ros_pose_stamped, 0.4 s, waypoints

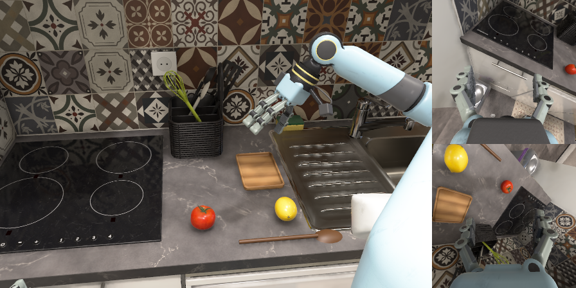R 456 -359 263, 34 40 -85, 9 88 46, 104. L 593 258 173, 70 -47 -55, -42 -88 21, 104. Camera 88 289 718, 52 -65 -56, -78 -63 1
right_pose: {position: {x: 0.4565, y: -0.3594, z: 0.2627}, orientation: {x: 0.083, y: 0.958, z: 0.225, w: 0.159}}
right_gripper: {position: 0.1040}
left_pose: {position: {x: 0.5935, y: 0.2578, z: 0.1728}, orientation: {x: 0.867, y: -0.145, z: 0.434, w: 0.196}}
left_gripper: {position: 0.1040}

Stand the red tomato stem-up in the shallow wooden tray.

right_pose: {position: {x: 0.4728, y: -0.3289, z: 0.2437}, orientation: {x: 0.329, y: 0.890, z: 0.298, w: 0.106}}
left_pose: {position: {x: 0.5934, y: 0.2578, z: 0.1728}, orientation: {x: 0.867, y: -0.146, z: 0.435, w: 0.197}}
